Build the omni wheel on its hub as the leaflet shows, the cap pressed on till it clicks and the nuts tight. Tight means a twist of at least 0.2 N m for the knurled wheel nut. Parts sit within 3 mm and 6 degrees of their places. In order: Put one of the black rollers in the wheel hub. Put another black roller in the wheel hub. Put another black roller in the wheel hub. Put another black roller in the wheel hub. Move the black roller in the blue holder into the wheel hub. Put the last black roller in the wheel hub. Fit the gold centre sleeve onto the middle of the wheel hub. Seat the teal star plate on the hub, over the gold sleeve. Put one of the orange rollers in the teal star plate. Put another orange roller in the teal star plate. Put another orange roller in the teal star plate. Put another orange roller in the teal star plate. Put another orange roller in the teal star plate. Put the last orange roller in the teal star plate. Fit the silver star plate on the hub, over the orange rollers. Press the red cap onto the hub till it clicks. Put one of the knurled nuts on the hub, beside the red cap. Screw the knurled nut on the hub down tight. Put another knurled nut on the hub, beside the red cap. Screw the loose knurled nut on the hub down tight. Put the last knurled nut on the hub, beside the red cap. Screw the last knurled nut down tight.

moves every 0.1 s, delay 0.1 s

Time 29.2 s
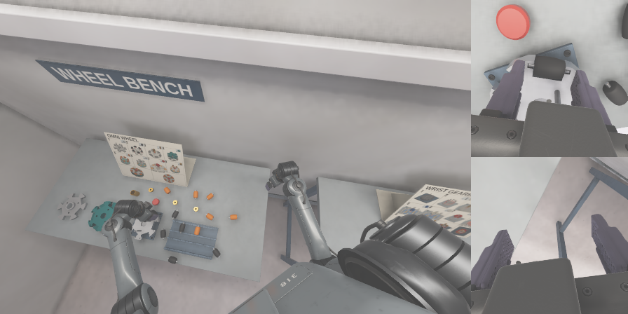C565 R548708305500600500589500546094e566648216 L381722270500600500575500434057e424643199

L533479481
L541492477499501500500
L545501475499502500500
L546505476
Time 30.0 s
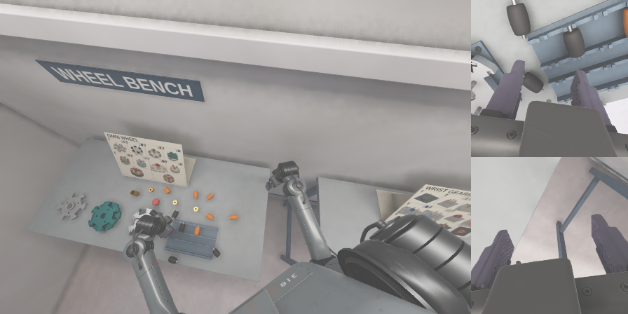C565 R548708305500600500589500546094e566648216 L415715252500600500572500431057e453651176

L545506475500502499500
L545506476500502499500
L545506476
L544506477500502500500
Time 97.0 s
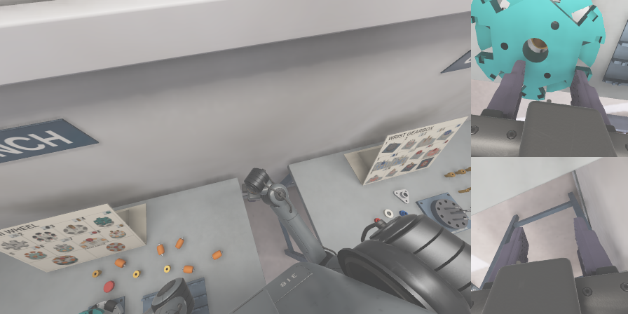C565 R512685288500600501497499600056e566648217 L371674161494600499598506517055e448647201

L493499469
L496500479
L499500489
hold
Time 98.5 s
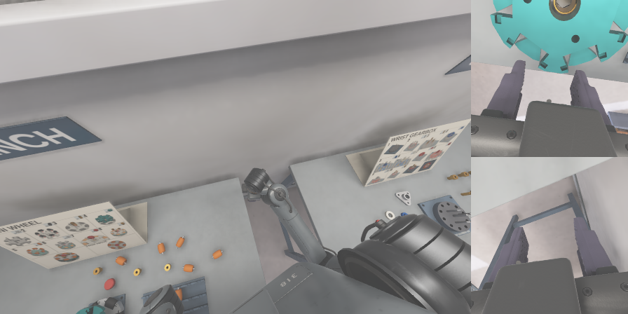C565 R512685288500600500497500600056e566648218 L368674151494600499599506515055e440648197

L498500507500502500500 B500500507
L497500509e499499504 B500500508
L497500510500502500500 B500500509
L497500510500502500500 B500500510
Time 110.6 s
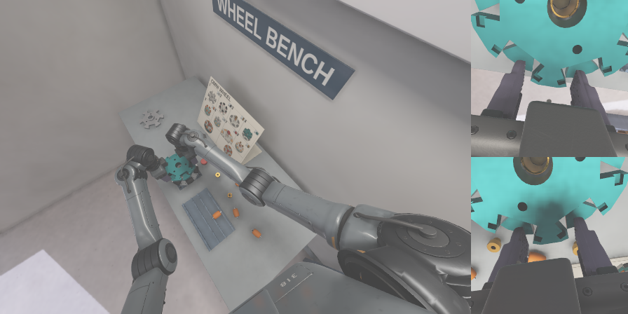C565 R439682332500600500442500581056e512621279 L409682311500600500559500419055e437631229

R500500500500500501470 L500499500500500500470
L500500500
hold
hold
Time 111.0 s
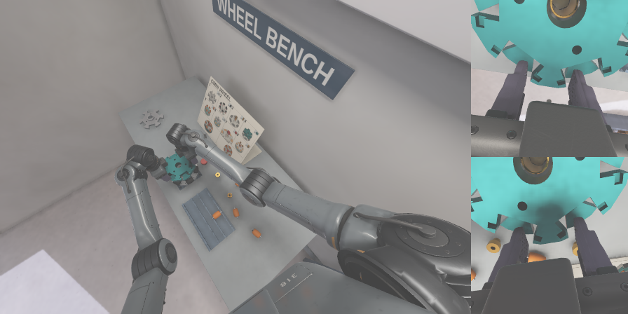C565 R439682333499600500442500581055e512621279 L409682311500600500559500419043e437631229

hold
hold
hold
hold
R501495498500504499500 L499495502500504500500
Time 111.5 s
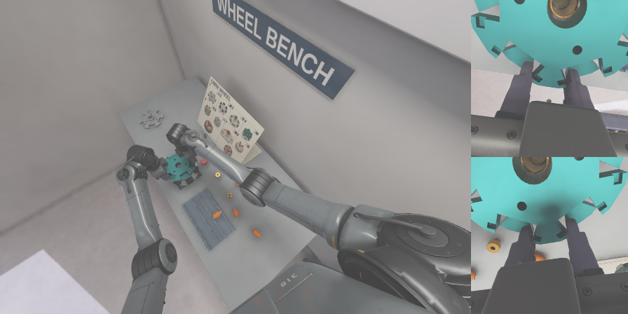C565 R439682333499600500442500581039e512621279 L409682311500600500559500419039e437631229

R502491495500508499500 L497491504500508500500
R503492494500512500500 L496491507500512501500
R504495492500514500500 L495495509500515501500
R504498491500516500500 L496498510500516500500
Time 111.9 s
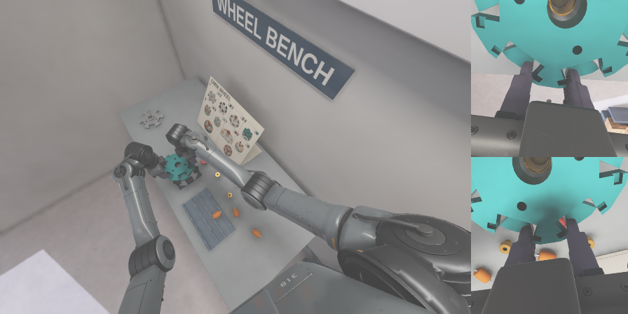C565 R440680331500600500451500587039e513624277 L408680312500600500549500413039e436629231

R503498490500516500500 L496498510500516500500
R502498490501516500500 L496498511500516500500
R502499490501515500500 L497499511500516500500
R501501492500512500500 L498501509500512500500
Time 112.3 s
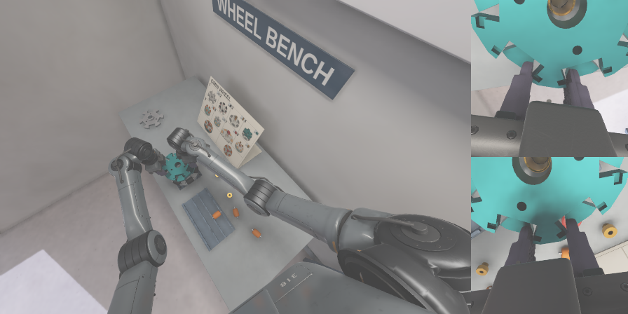C565 R443680325500600500478500597039e515628273 L407680317500600500523500403039e431624235

R500503494500508500500 L499502506500509500500
R499502497501504500500 L499501504
hold
hold
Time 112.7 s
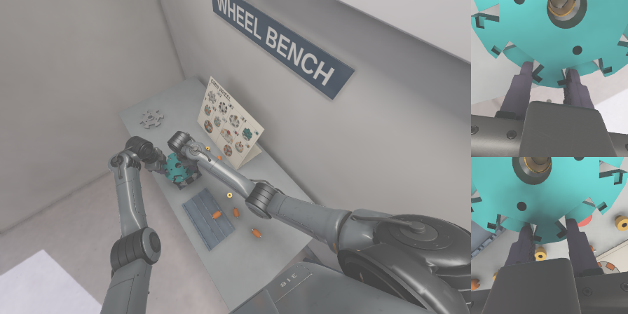C565 R443681323500600500489500599039e516630271 L406681319499600500512500401039e428621237

hold
R499499502 L500498502
R499500502500499500500 L500499503
R499502502 L500502503
R499505501 L500505502
R499506500 L500506500
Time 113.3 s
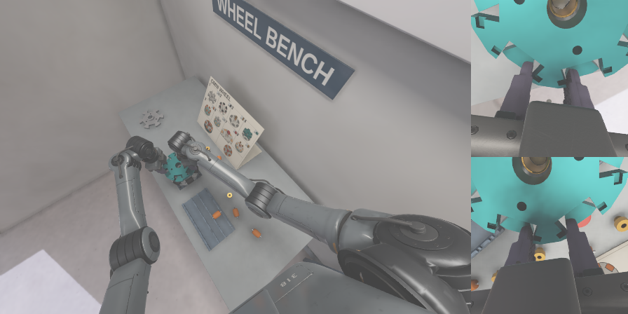C565 R443682324500600500489500599039e516630271 L406682320499600500512500401039e427620238

R499506500 L500505501
R499505501 L500504501
R499504501 L500503501500500499500
L500501501
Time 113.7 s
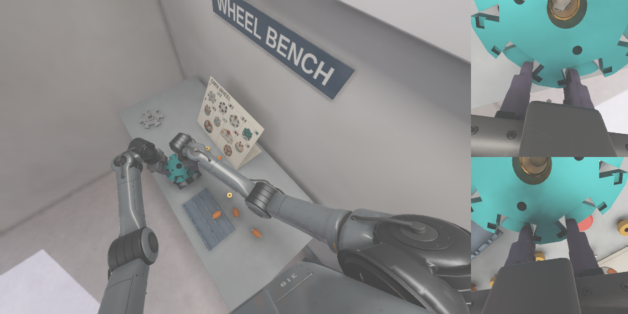C565 R443685324500600500489500599039e516630271 L406685319499600500512500401039e426620237

R499501500500500500500
hold
hold
R500500499 L500499499
R500499498 L501498498
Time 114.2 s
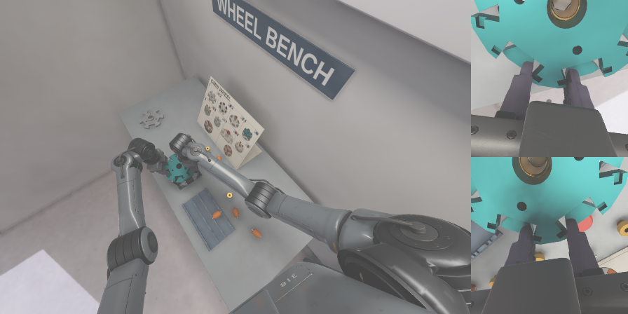C565 R443685324500600500489500599039e516630271 L406686320500600500512500401039e426620237

R500499498
R500499499 L500498499
R499499500 L499499501
R498499502 L499499502
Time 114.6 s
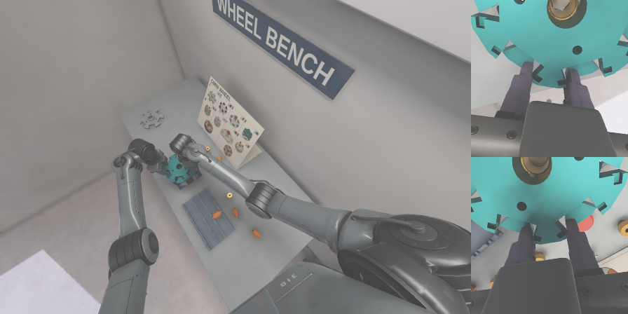C565 R443685323500600500488500599039e517630271 L406686319500600500512500401039e427621237

R500499502 L500499502
R502498501 L502498501
R500499499 L501498499
R498499499 L499499499
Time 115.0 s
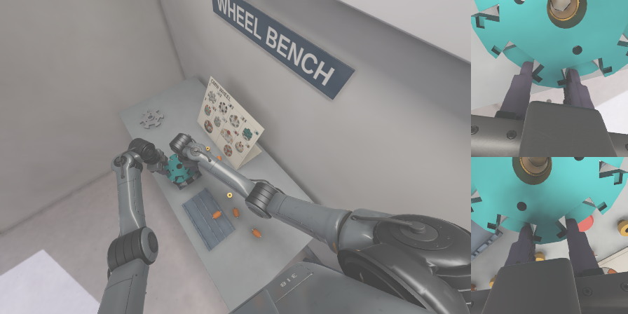C565 R443685324500600500489500599039e517630271 L406686319500600500512500401039e426620237

R498499500 L499499501
R499499502 L499499502
R499499501 L500499502
R500500500 L500499500
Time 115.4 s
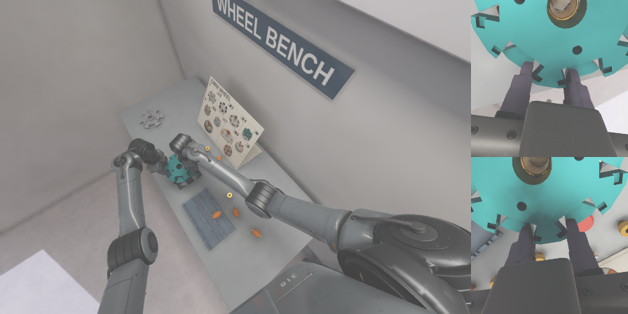C565 R443686324500600500489500599039e516630271 L406686319500600500512500401039e426620237

hold
hold
hold
R500499500
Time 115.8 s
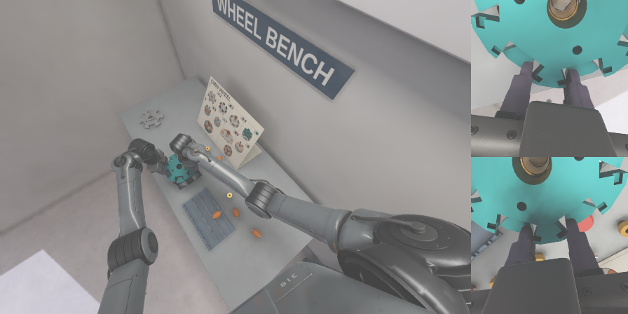C565 R443686324500600500489500599039e516630271 L406686319500600500512500401039e426620237

R499498500 L500498501
R499498501
L499498502
R500498501 L501498501
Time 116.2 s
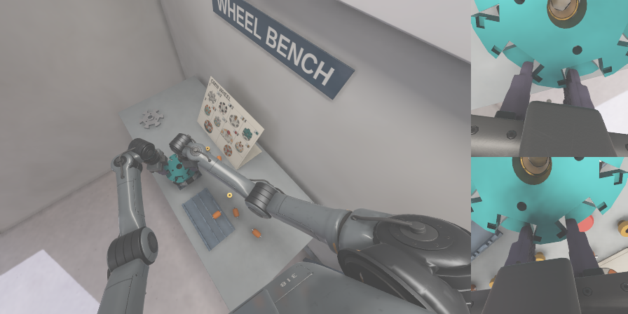C565 R443686324500600500489500599039e516630271 L406686319500600500512500401039e426620237

R501498500 L502498500
R500498499 L501498499
R498499498 L499499499
R498499500 L499499501
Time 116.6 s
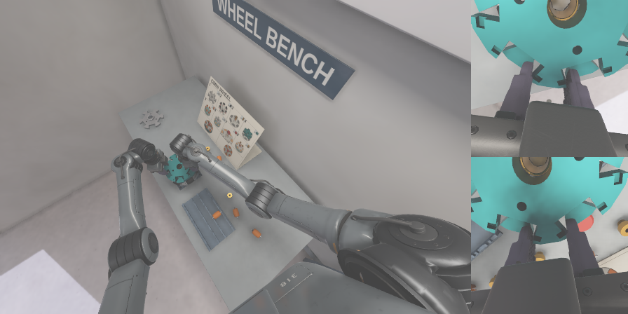C565 R443685323500600500488500599039e517630271 L406686319500600500512500401039e427620237

R499499502 L500499502
R500499501
R501499499 L502499500
L501499499
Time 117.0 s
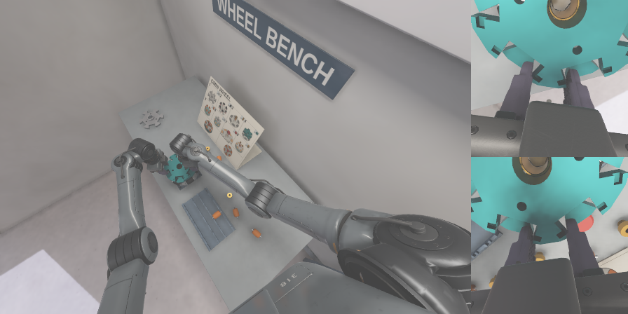C565 R443686324500600500489500599039e516630271 L406686319500600500512500401039e426620237

R499499500 L500499500
hold
L500499501
hold
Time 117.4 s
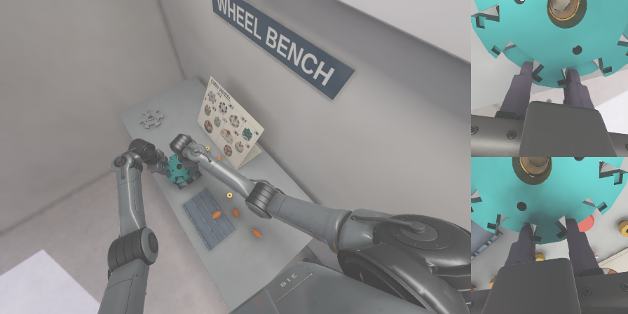C565 R443686323500600500489500599039e517630271 L406686319500600500512500401039e426620237

hold
R499505501 L500505501
R499512501 L500512501
R499516500 L500516501
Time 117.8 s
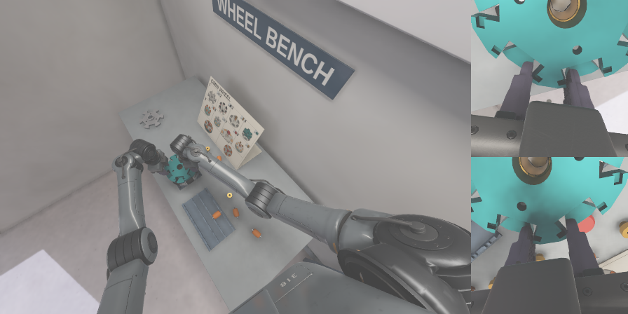C565 R443688324500600500489500599039e516630271 L406688319500600500512500401039e426620237

R499515500 L499514501500500500500
R499511501 L500511501
R500508501500500500515 L500509501500500500515
R500504501
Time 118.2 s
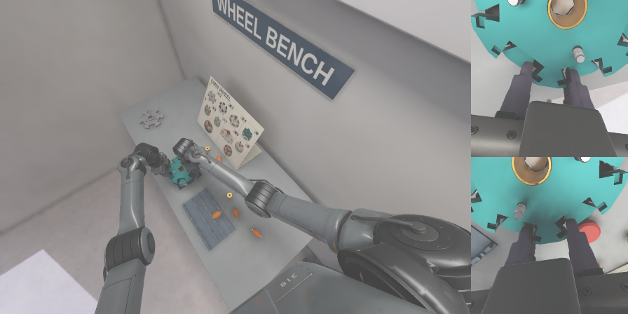C565 R443694324500600500489500599039e516629271 L406695319500600500512500401039e425619238

R499500501 L500500501
hold
hold
hold
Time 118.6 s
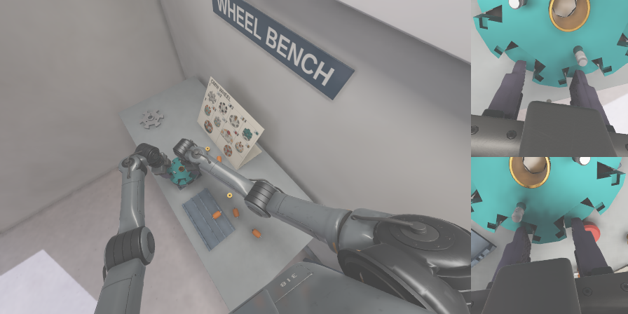C565 R442695324500600500489500599054e516629271 L406695320500600500512500401054e425619238

L500501499
hold
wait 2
R500496500e501496500 L500496500e500496500
R500489500e501489500 L500489500e500489500
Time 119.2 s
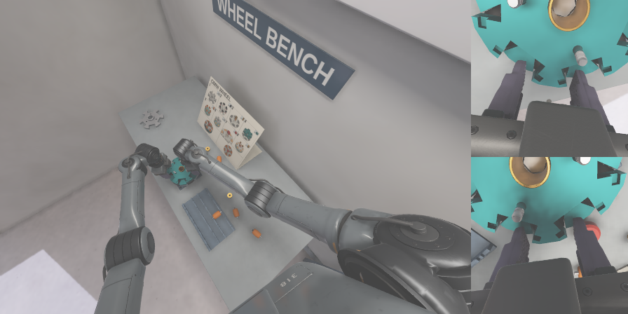C565 R443695324500600500489500599054e516629271 L406695319500600500512500401054e425619238

R500482500e501483500 L500482501e500482500
R500477500e501480500 L500476500e500480500
R500474500e501480499 L500473500e500480499
R500477500e500480499 L500477500e500481499
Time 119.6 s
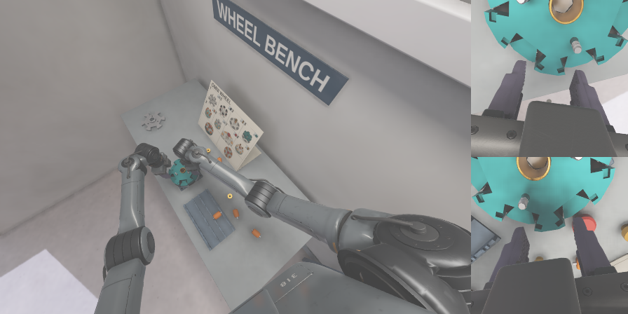C565 R443694324500600500489500599054e516629272 L406694319500600500512500401054e425619238

R500480500e500480500 L500481500e500480500
R500481500e500480500 L500482499e500480500
R500480500e500480500 L500480500e500480500
R500480500e500480500 L500479500e500480500
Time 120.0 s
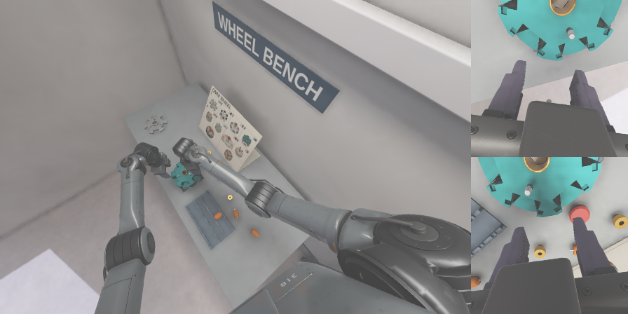C565 R443693324500600500489500599054e516629271 L406694319500600500512500401054e425619238

R500481500e500480500 L500481500e500480500
R500481500e500480500 L500481500e500480500
R500483500e500480500 L500483500e500479500
R500488500e500481501 L500488500e500481501
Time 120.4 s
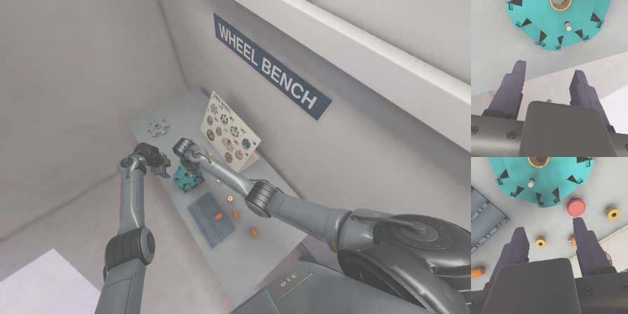C565 R443694324500600500489500599054e516629271 L406694319500600500512500401054e425619238

hold
hold
hold
hold
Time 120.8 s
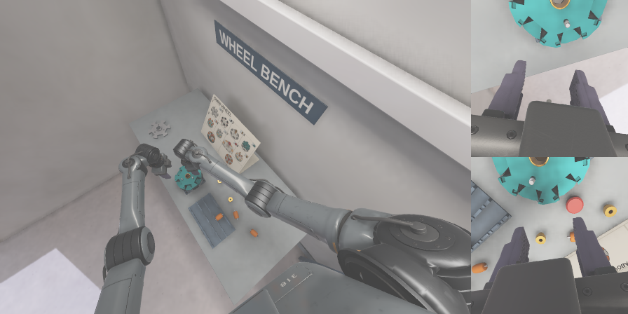C565 R443695324500600500489500599054e516629272 L406696319500600500512500401054e425619238

hold
R511501497500503500505 L506502492500496500505
R524502494500508500500 L513505483500492500500
R540505488500513500500 L520509472500489500500
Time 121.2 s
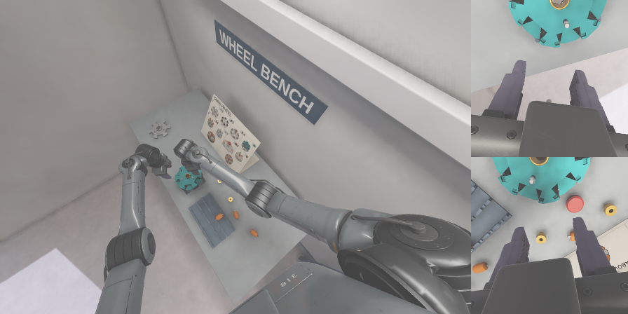C565 R444695323500600500491500600054e518631271 L407695318500600500514500401054e426621236

R548505486500516500500 L524510467500486500500
R552505486500517500505 L526511463500484500505
R553505486500517499497 L527511462500483499497
R553506486500518499500 L527511461499483499500
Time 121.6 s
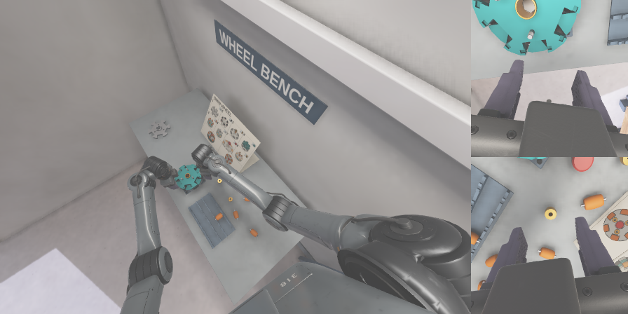C565 R464697318499600500513500599059e534643260 L417699305500600500534501406059e435636222

R553506485500518500500 L528511461499483500500
R554505485500518500500 L528511462500483500500
R553505486500518499500 L527511461500483500500
R552505486500517499500 L527511462499483500500
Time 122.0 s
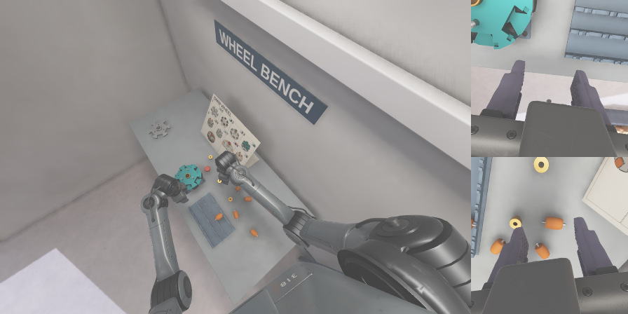C565 R487699311499600501539500592056e553650248 L428704287500600500557500418056e448647204

R553505486500517500500 L527511462499484500500
R553505486500518500500 L527511462500484500500
R552506486500518500500 L527511462500483500500
R551505486500517500500 L525511464500484500500
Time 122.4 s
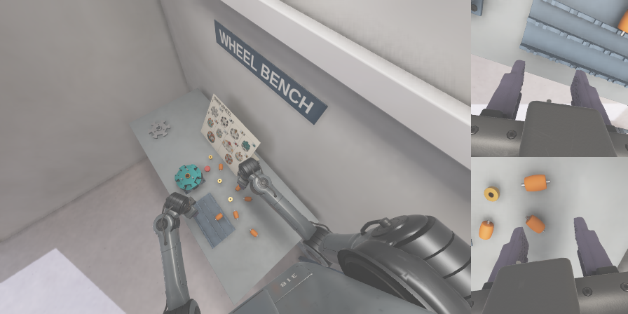C565 R508701305500600501560500580056e568651234 L439708273500600500574500432056e455651185

R549505486499516499500 L524510466500485500500
R539504489500513499500 L519507473500488499500
R527502493500509499500 L513505481500492499500
R514501497500505500500 L507503491500496500500
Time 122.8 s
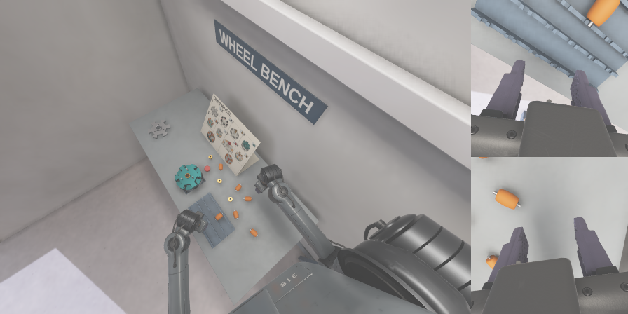C565 R529703299500600500578500562056e575648220 L450713257500600500588500452056e456650168

hold
hold
hold
hold
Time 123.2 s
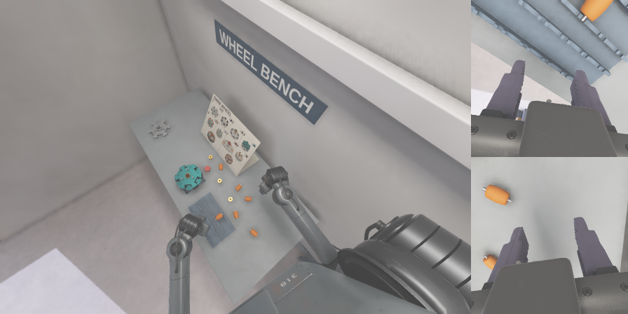C565 R535704297500600500582500557056e576647217 L452714253500600500590500457056e456650165

R500500500 B499501494
B498503484
B498504473
B497506462
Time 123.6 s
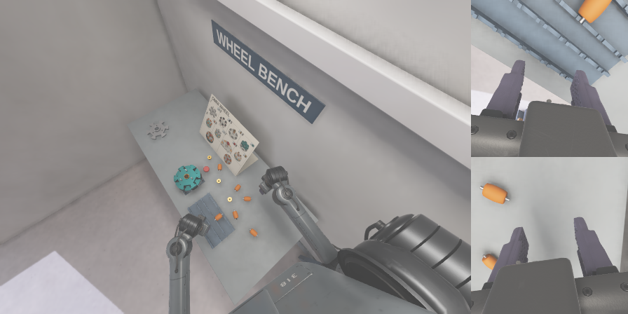C565 R535704297500600500582500557056e576647217 L452714253500600500590500457056e456650166

B495508452
B494509443
B494510436
B494512431
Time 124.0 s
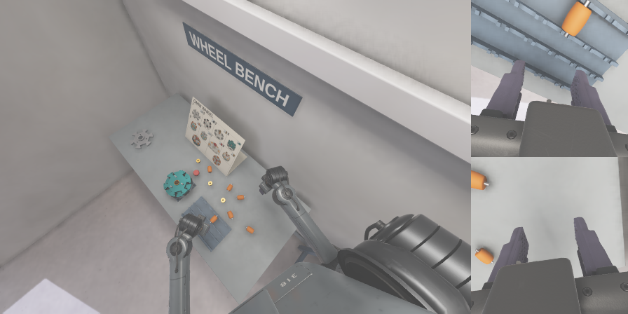C565 R535704297500600500582500557056e576647217 L452714253500600500590500457056e456650166

B494513427
B493513424
B493513422
B493512423
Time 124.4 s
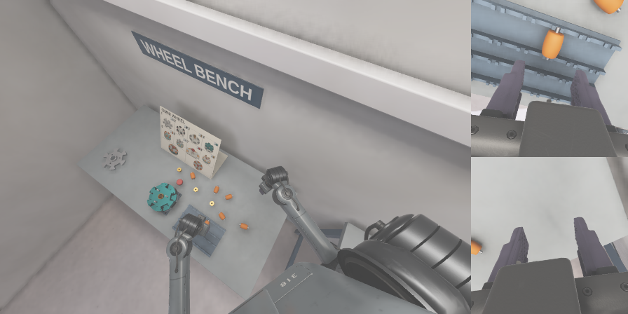C565 R535704297500600500582500557056e576647217 L452714253500600500590500457056e456650166

B494512426
B494512430
B494511435
B495509443
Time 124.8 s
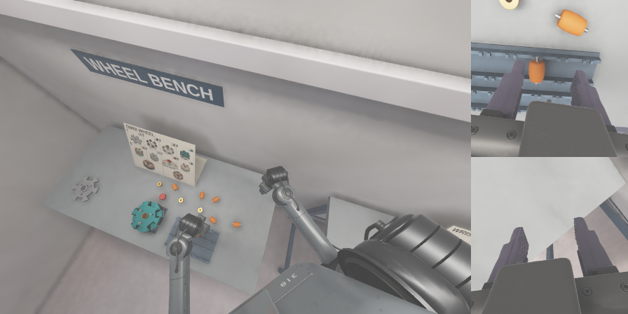C565 R535704297500600500582500557056e576647217 L452714253500600500590500457056e456650166

B495508451
B496506460
B497505471
B499503482
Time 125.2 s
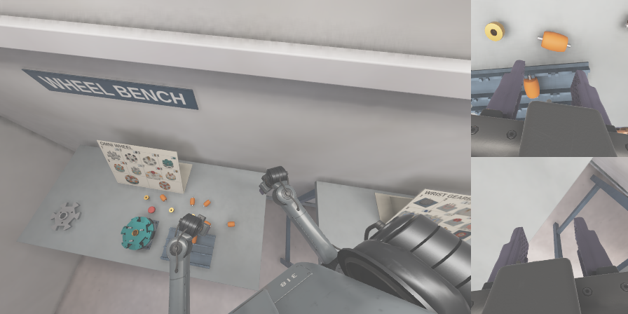C565 R535704297500600500582500557056e576647217 L452714253500600500590500457056e456650166

hold
hold
hold
hold
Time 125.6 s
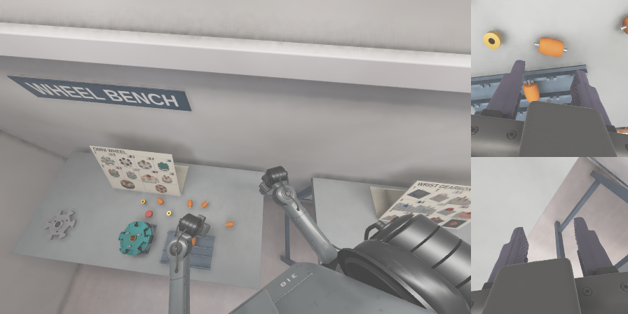C565 R535704297500600500582500557056e576647217 L452714253500600500590500457056e456650166

hold
hold
L500497501
L500497501500501500500
L501512502
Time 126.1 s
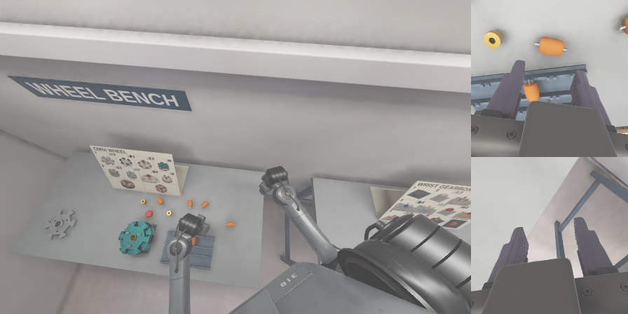C565 R535704297500600500582500557056e576647217 L452713254500600500590500456056e456650166

L501527503500502500500
L500528502
L500520501
L501510500
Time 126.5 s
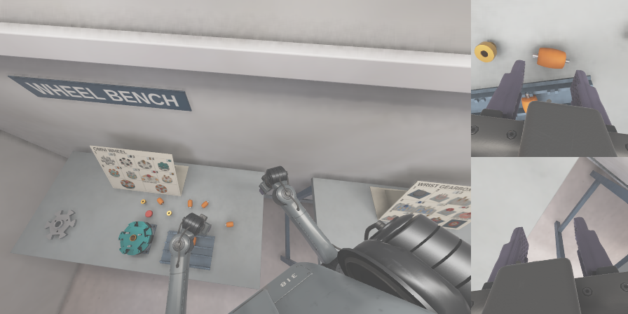C565 R535704297500600500582500557056e576647217 L452723254500600500589500455056e450650168

hold
hold
L501508500
L502516500
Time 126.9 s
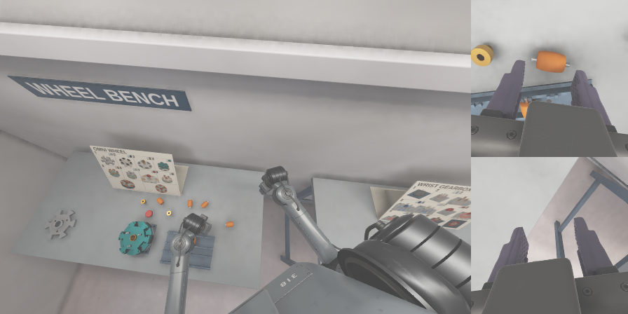C565 R535704297500600500582500557056e576647217 L453724255500600500589500455056e449650168

L501516501
L500513501
L500508500
hold
